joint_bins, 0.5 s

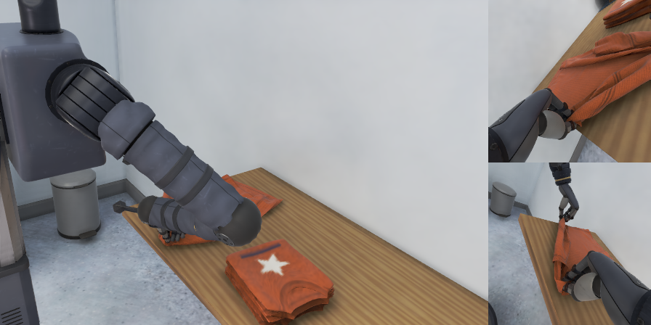R joints 43 35 -112 116 -19 -55 83, 314 -13 25, 13 12 -98, 75 64 18, 0, tips 15 40 125, 21 52 126, 2 47 125, -12 47 122, -28 49 110. L joints 27 61 -73 102 13 -16 45, 446 233 26, 15 -10 -98, -81 56 -18, 0, tips 13 -39 125, 22 -51 126, 3 -49 125, -12 -47 122, -28 -49 110. Torso joints 802. Base. Camera -174 -947 769, 57 70 -43, 79 -60 6

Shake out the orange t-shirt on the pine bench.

128 128 128 128 128 128 128 151 125 74 141 129 170 135 127 160 132 127 156 128 127 154 128 128 128 128 128 128 128 128 147 124 181 141 129 87 136 127 96 132 128 103 128 128 99 128 128 128 128 128
